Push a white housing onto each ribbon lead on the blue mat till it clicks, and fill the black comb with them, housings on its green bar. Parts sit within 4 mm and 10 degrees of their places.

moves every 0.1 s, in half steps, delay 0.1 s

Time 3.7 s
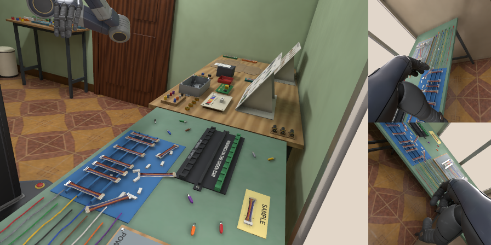C525 R338551361500600500600500505014t517525606i518566607m506543573r490540566l479539560e267554384 L407538465500598480485520597096t515512623i521394624m504394625r487393622l472396602e433541554

R481534522500478500500t501510496i502489495m500500498r500500497l500500497 L417516495493534498500
R481532520500480500500t500501500i500500501m500500501r500501500l500500499 L420514496493532498500
R484526517501484502500i499504502r500500501l500500501 L434512496493526498500
R490512509 L465506500
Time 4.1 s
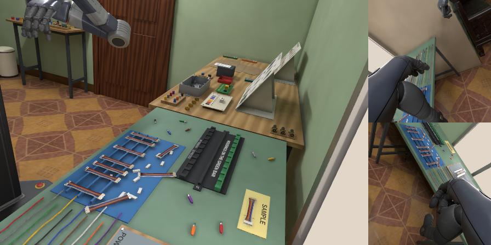C525 R334559365501600500597499522004t518532604i519559605m506543573r490540565l479539558e267561390 L388541463497597476511525596096t515512623i521394624m504394625r487393622l472396602e435545547

R497502503500498500500 L490502503500504500500
hold
L501498502
hold
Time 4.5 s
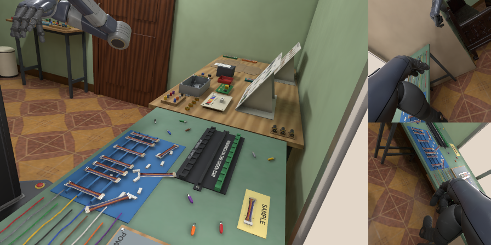C525 R333561366500600500597500526011t517529606i517566608m506543574r490540566l478539560e267563391 L384542463496597475517526595096t515512623i521394624m504394625r487393622l472396602e435546545

hold
R499498502
R497496503 L499498502
hold
R499498502
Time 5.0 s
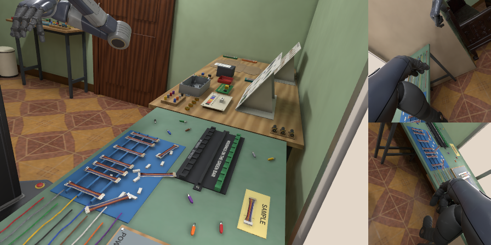C525 R333561366500600500597500526011t517529606i517566608m506543574r490540566l478539560e267563391 L384542463496597475517526595096t515512623i521394624m504394625r487393622l472396602e436546544

hold
hold
B504501503
B511503508
B520506514
